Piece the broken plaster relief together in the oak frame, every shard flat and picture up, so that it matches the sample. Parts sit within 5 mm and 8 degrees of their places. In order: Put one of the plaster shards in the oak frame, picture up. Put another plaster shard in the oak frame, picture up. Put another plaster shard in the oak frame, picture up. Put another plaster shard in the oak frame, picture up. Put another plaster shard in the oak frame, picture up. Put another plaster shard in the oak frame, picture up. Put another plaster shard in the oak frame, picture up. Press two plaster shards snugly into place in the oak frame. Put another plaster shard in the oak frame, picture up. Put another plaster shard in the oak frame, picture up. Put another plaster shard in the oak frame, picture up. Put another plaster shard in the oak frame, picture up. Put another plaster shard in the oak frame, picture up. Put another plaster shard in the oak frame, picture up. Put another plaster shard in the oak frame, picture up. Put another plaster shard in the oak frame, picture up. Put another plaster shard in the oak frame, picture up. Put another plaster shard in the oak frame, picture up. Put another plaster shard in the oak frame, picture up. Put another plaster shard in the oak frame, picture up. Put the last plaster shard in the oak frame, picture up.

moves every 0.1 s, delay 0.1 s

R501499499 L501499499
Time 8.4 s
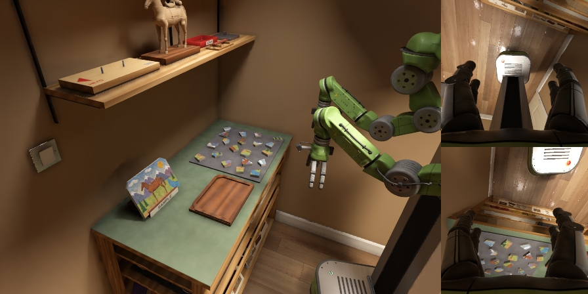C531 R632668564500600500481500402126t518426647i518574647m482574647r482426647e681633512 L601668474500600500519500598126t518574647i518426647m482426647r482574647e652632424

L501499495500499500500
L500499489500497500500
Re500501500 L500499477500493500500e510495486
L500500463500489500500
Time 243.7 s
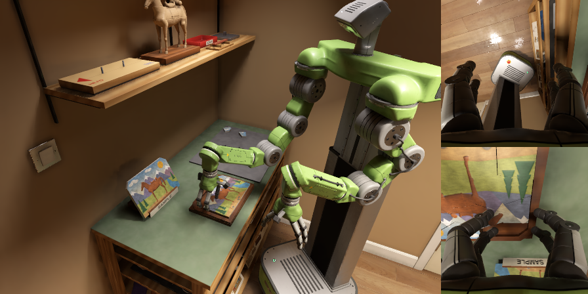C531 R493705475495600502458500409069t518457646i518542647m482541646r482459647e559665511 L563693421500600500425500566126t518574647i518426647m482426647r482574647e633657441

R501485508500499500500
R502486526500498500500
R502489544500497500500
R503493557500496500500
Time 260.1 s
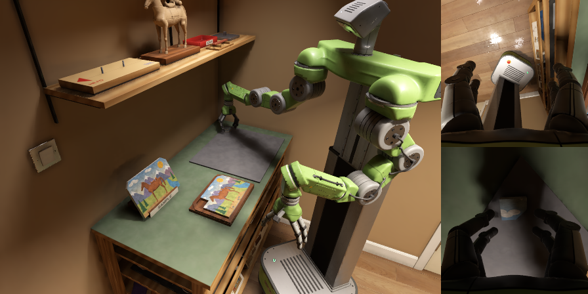C531 R518707656502600495596499527065t518459646i518540647m482541647r482460647e558632595 L563693421500600500425500566126t518574647i518426647m482426647r482574647e632657441

hold
hold
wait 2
R502498498
hold
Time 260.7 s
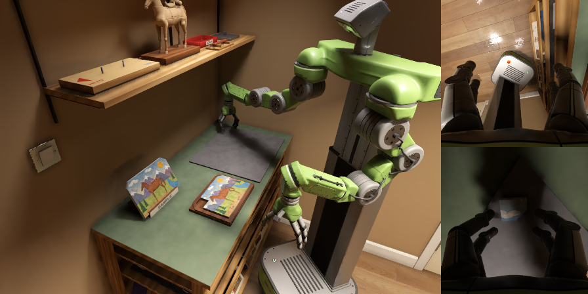C531 R518707656502600495596499527065t518459646i518540647m482541647r482460647e558632595 L563693421500600500425500566126t518574647i518426647m482426647r482574647e632657441

R501499498
hold
hold
R501503500t500503500i500497500m500497500r500503500
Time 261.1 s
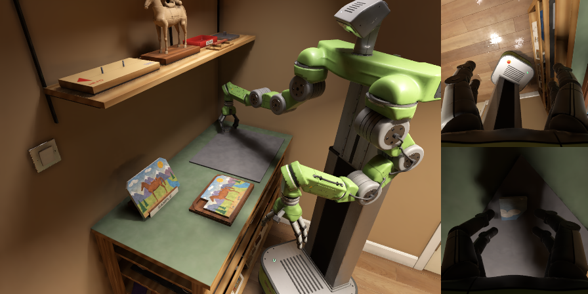C531 R518707656502600495596499527065t518459646i518540647m482541647r482460647e558632594 L563693421500600500425500566126t518574647i518426647m482426647r482574647e632657441

R501507500500499501500t500508500i500492500m500492500r500508500
R501507500t500512500i500488500m500488500r500512500
R501505500t500512500i500488500m500488500r500512500
R501503499t500512500i500488500m500488500r500512500
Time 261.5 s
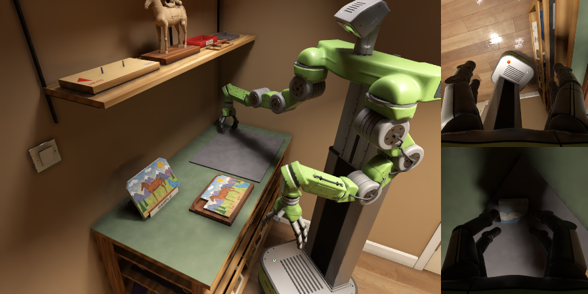C531 R518710656501600495596500528044t518470647i518531647m482531647r482470647e558632595 L563693421500600500425500566126t518574647i518426647m482426647r482574647e632657441

Rt500511500i500488500m500488500r500512500
Rt500506499i500491498m500492498r500508498
Rt500508497i500487496m500489496r500511496
Rt500509497i500486496m500491497r500510496
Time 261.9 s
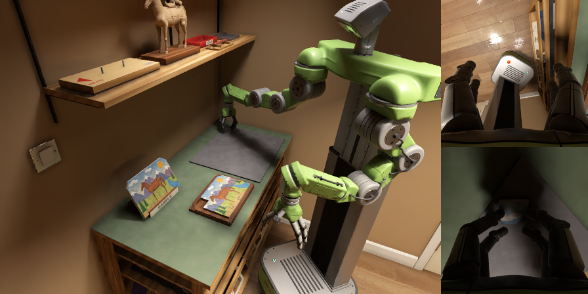C531 R518710656501600496596500528033t518476647i518525647m482519645r482482645e558633595 L563693421500600500425500566126t518574647i518426647m482426647r482574647e632657441

R501500499t500510497i500485496m500492498r500509497
Rt500511496i500483495m500494498r500506498
hold
R501499499t500513496i500481494m500496498r500504499
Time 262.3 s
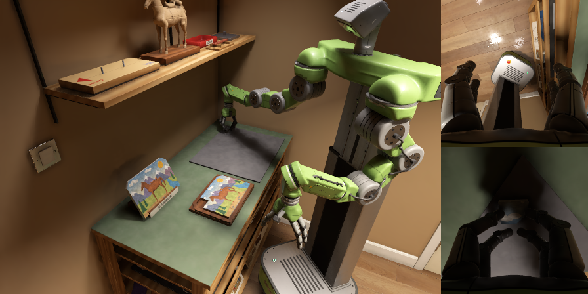C531 R518710656501600495596500528033t519476646i518526647m482510642r482490642e558632595 L563693421500600500425500566126t518574647i518426647m482426647r482574647e632657441

R501492498t500514495i500479493m500496498r500504498
R501484496500501500500t500515495i500478492m500495498r500505498
R498474484500506500500t500516495i500477492r500504498
R495471468500512500500t500517494i500475491m500495498r500505498
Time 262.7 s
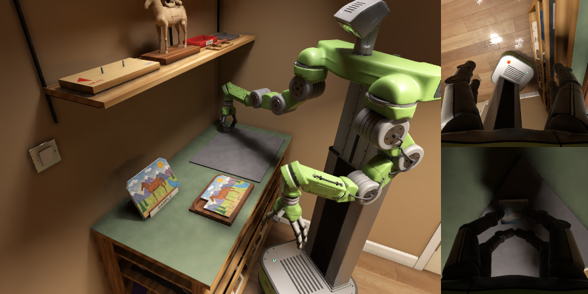C531 R517704654501600495597500524033t519476646i518526647m482507641r482494641e559634592 L563693422500600499425500566126t518574647i518426647m482426647r482574647e632657441

R491480450499518500500
R488492439499523500500t500518493i500473489m500494497r500506497
R486499434499525500500t500519493i500472489m500493497r500507497
R486500434499525499500
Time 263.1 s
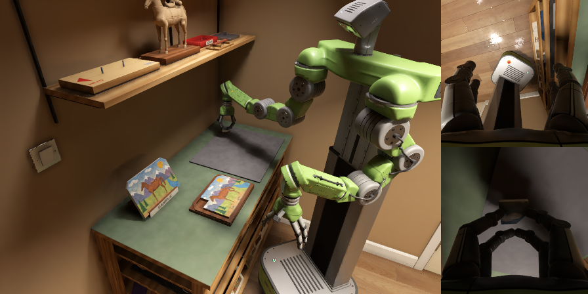C531 R513699630499600496600501494033t519476646i518525647m482506641r482494641e563644574 L563693421500600499425500566126t518574647i518426647m482426647r482574647e632657441

R486500434498525499500
R486500434498525500500
R487500434499525500500
R487500434499525500500
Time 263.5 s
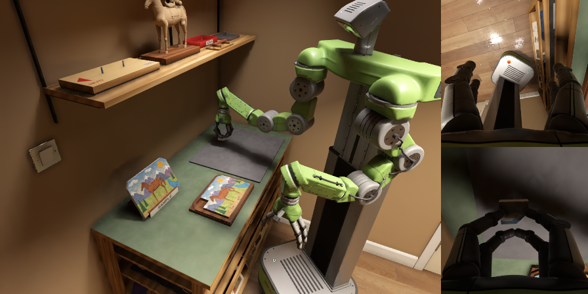C531 R507699603497600497591501458033t519476646i518525647m482506641r482494641e567652557 L563693421500600499425500566126t518574647i518426647m482426647r482574647e632657441

R486499433498525500500
R486500433498525500500
R487500434499525500500
R487500434499525500500
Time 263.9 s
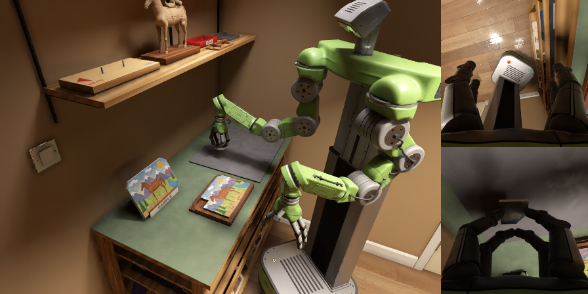C531 R501699575496600497570501428033t519476646i518525647m482506641r482494641e571658545 L563693421500600499425500566126t518574647i518426647m482426647r482574647e632657441

R487500434499525500500
R486500434499525500500
R486500434499525500500
R486499433498525500500
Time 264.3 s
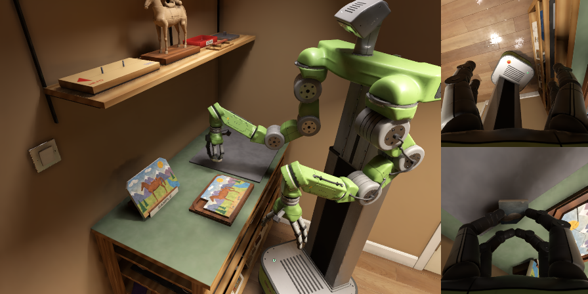C531 R495699547495600499540501408033t519476646i518525647m482506641r482494641e570662537 L563693421500600500425500566126t518574647i518426647m482426647r482574647e632657441

R487499434499524500500
R487499434499525500500
R487499434499525501500
R486499433499525501500
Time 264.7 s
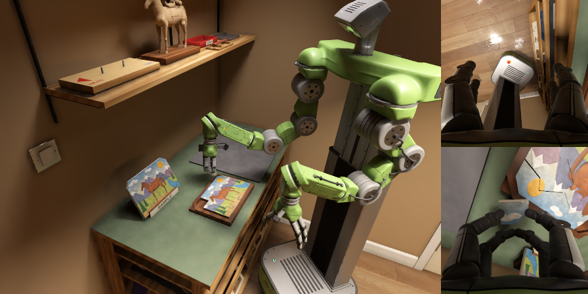C531 R489699519495600501504501400033t519476646i518525647m482506641r482494641e564663529 L563693421500600500425500566126t518574647i518426647m482426647r482574647e633657441

R486499434499524501500
R487499436499524501500
R489499442499522501500
R490499451499519500500
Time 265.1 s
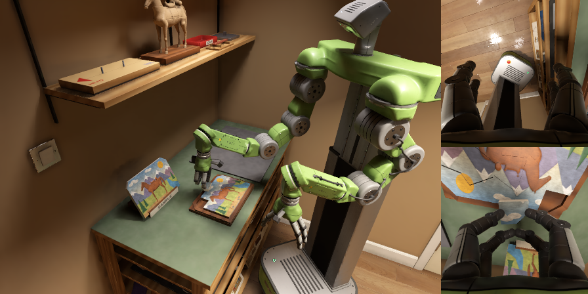C531 R484699493495600503470501405033t519476646i518525647m482506641r482494641e555661517 L563693421500600500425500566126t518574647i518426647m482426647r482574647e633657441

R493500462498514500500
R495501472499510501500
R498502484499506501500
R499501492499504501500
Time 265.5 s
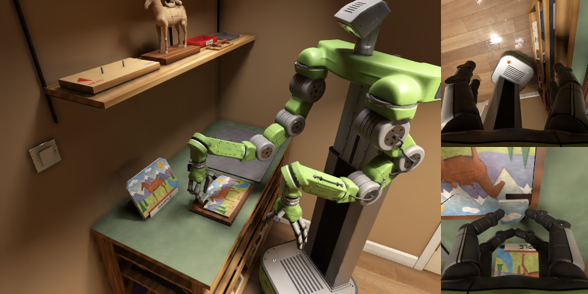C531 R481700480496600503455501411033t519476646i518525647m482506641r482494641e551659511 L563693421500600500425500566126t518574647i518426647m482426647r482574647e633657441

R500502497
R501503500
R501503501
R501502500
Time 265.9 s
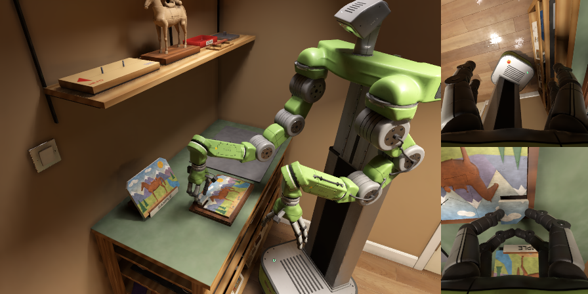C531 R481702479495600503453500412033t519476646i518525647m482506641r482494641e551659511 L563693421500600500425500566126t518574647i518426647m482426647r482574647e633657441

hold
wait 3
R501500501
R500500502
hold
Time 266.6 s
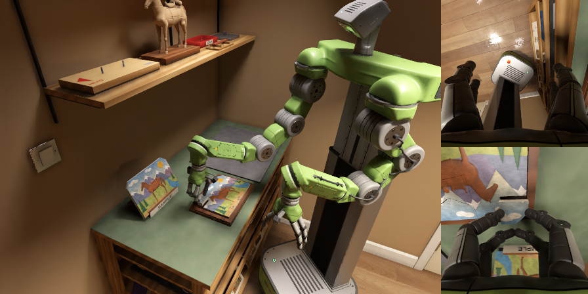C531 R481702479495600502454500411033t519476646i518525647m482506641r482494641e551660511 L563693421500600500425500566126t518574647i518426647m482426647r482574647e633657441

hold
R501499501
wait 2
R501500500
R501502499500499500500
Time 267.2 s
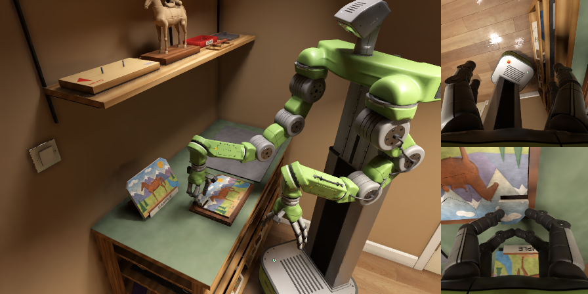C531 R481702480495600502454500411033t519476646i518525647m482506641r482494641e551660511 L563693421500600500425500566126t518574647i518426647m482426647r482574647e633657441

R501505499
R501506499
R503504500
R505502501
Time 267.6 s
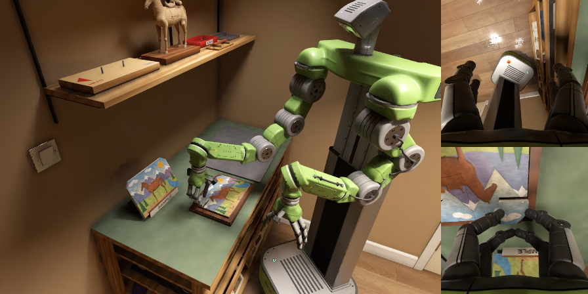C531 R481705479495600502454500411033t519476646i518525647m482506641r482494641e551660511 L563693421500600500425500566126t518574647i518426647m482426647r482574647e633657441

R505501501
R503501501
R502502501
R501504501
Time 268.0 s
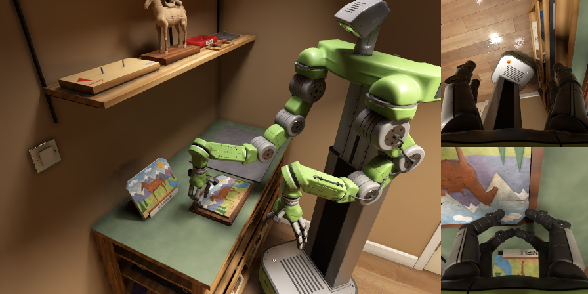C531 R482705479495600502454500411033t518477646i518526647m482506641r482494641e552661511 L563693421500600500425500566126t518574647i518426647m482426647r482574647e633657441

R500504501
R500503500
R500501500
R500500500
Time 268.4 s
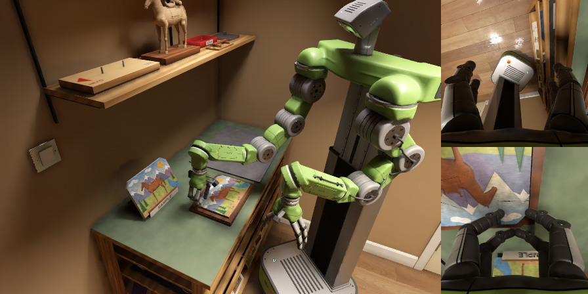C531 R482707479495600502454500411033t519476646i518526647m482506641r482494641e552661511 L563693421500600500425500566126t518574647i518426647m482426647r482574647e633657441

hold
R500499500
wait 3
R501498501t500504500i500487498m500509505r500491505
R501497501t500474505i500521505m500536510r500464510
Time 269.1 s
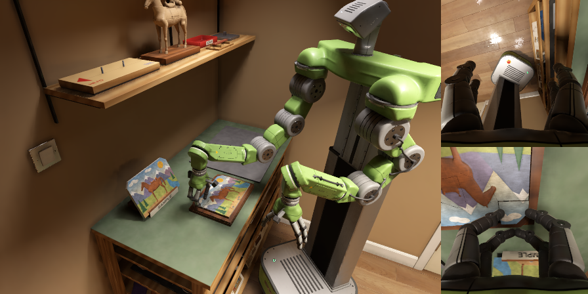C531 R481707479495600502454500411033t519476647i518525647m482507641r482494642e552661511 L563693421500600500425500566126t518574647i518426647m482426647r482574647e633657441

R501497500t500452501i500541502m500560507r500440507
R501496500t500453498i500550498m500559501r500441501
R501494501t500470495i500534495
R503489502r500482496
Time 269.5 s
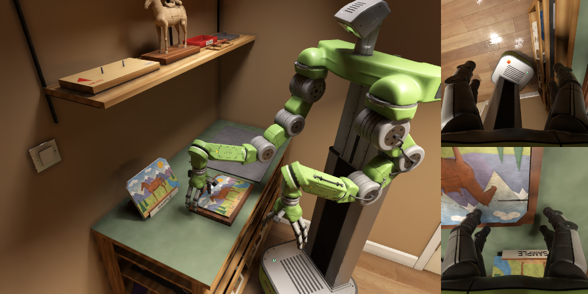C531 R481705479495600502454500411125t519428647i518569648m482569649r482432649e552661511 L563693421500600500425500566126t518574647i518426647m482426647r482574647e633657441

R508484503t500497499
R522479509
R535477516
R541480519
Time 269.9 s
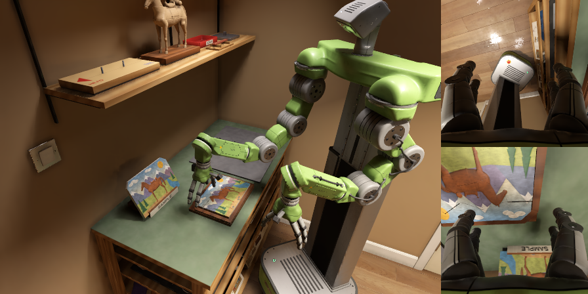C531 R490697483494600502454499411126t519425646i518574647m482574647r482426647e558662514 L563693421500600500425500566126t518574647i518426647m482426647r482574647e633657441

R540484518
R533488515t500501500
R524492511
R515496507
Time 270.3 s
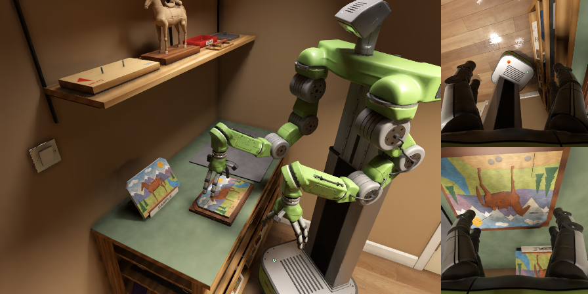C531 R503692489494600502454499411126t519426646i518574647m482574647r482426647e570660520 L563693421500600500425500566126t518574647i518426647m482426647r482574647e632657441

R509498504
hold
hold
hold
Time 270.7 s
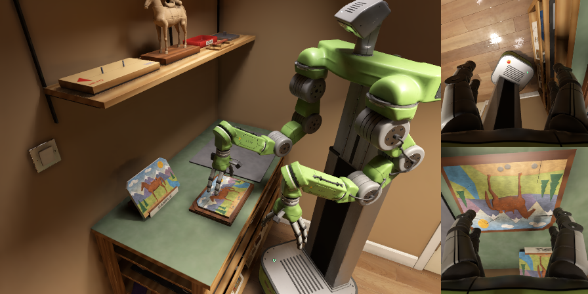C531 R506691490495600502454500411126t519426646i518574647m482574647r482426647e572659521 L563693421500600500425500566126t518574647i518426647m482426647r482574647e632657441

hold
hold
hold
hold
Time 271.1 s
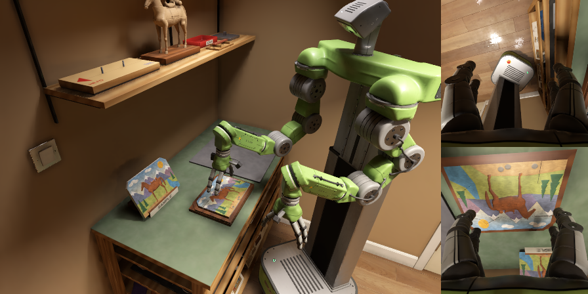C531 R506691490495600502454500411126t519426646i518574647m482574647r482426647e572659521 L563693421500600500425500566126t518574647i518426647m482426647r482574647e633657441

hold
hold
hold
hold
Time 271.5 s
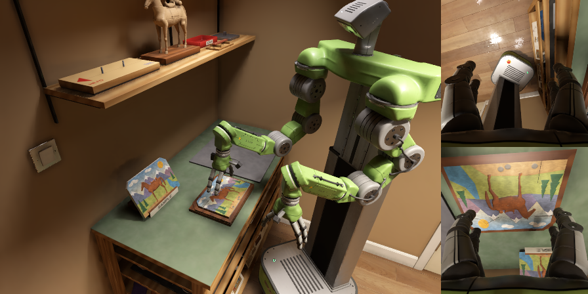C531 R505691490495600502454500411126t519426646i518574647m482574647r482426647e572659521 L563693421500600500425500566126t518574647i518426647m482426647r482574647e633657441

done
